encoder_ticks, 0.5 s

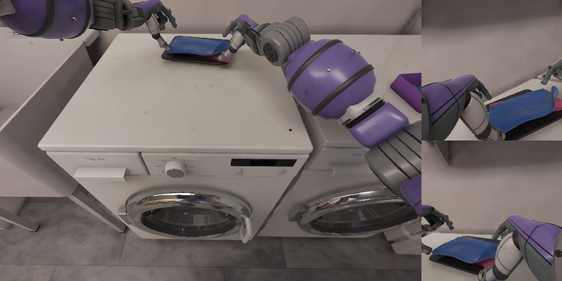R joints 96 21 -53 73 -146 36 -118, 762 -4 73, 39 61 -69, 91 -13 40, 45, tips 15 6 124, 15 87 125, 6 44 74, -10 40 66. L joints 143 23 -146 55 45 13 106, 797 156 82, 35 -41 -84, -89 13 -44, 45, tips 15 -6 124, 15 -88 125, 7 -43 74, -10 -40 66. Torso joints 308. Camera 194 4 333, 63 3 -77, 5 -100 0
3144,2281,1447,2877,386,2455,707,45,15,6,124,15,87,125,6,44,74,-10,40,66,3674,2315,391,2677,2555,2191,3250,45,15,-6,124,15,-88,125,7,-43,74,-10,-40,66,308

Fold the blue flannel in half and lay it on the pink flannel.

3171,2296,1448,2892,457,2506,698,45,15,6,124,15,88,125,6,44,74,-10,40,66,3678,2306,374,2602,2338,2307,3542,45,15,-5,124,15,-88,125,7,-44,74,-10,-40,66,304
